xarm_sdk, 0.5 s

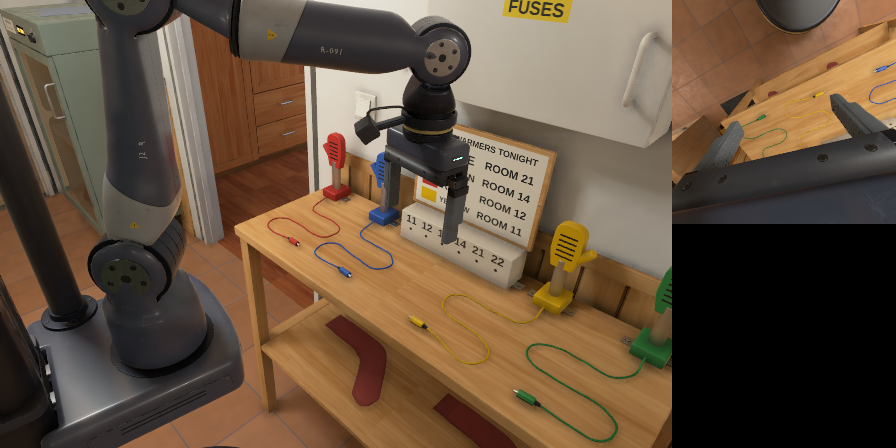R 406 -215 360, 0 0 -100, 0 100 0, 110. Base. Camera -8 -632 699, 47 71 -52, 83 -55 -1
arm.set_servo_cartesian([405.8, -214.9, 359.6, 180.0, -0.1, -180.0])
arm.set_gripper_position(850)
base.move(0.0, 0.0, 0.0)

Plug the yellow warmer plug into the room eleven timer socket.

arm.set_servo_cartesian([406.2, -215.1, 359.5, 180.0, 0.0, -180.0])
base.move(38.5, -70.3, 5.7)
